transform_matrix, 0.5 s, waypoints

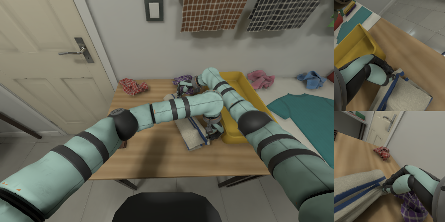R 669 -74 49, -10 30 -95, 69 70 15, 0, tips 13 33 105, 18 41 105, 4 42 106. L 393 -183 52, -12 32 -94, -2 95 32, 0, tips 14 -36 102, 18 -48 105, 4 -47 104. Base. Head 0 43. Camera 152 -1 544, 62 0 -78, 0 -100 0
right matrix: -0.713 0.694 -0.103 0.669 0.643 0.705 0.300 -0.074 0.281 0.148 -0.948 0.049; gripper: 0.000; thumb: 0.013 0.033 0.105; index: 0.018 0.041 0.105; middle: 0.004 0.042 0.106
left matrix: -0.992 -0.021 -0.123 0.393 -0.059 0.946 0.319 -0.183 0.110 0.323 -0.940 0.052; gripper: 0.000; thumb: 0.014 -0.036 0.102; index: 0.018 -0.048 0.105; middle: 0.004 -0.047 0.104
base: 0.000 0.000 0.000
head: -0.001 0.750

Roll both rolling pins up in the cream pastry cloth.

right matrix: -0.700 0.699 -0.145 0.668 0.600 0.686 0.412 -0.082 0.388 0.201 -0.899 0.032; thumb: 0.018 0.070 0.084; index: 0.014 0.018 0.092; middle: 0.004 0.028 0.098
left matrix: -0.992 -0.019 -0.123 0.396 -0.058 0.947 0.317 -0.185 0.111 0.322 -0.940 0.034; thumb: 0.017 -0.062 0.087; index: 0.016 -0.028 0.094; middle: 0.004 -0.038 0.100
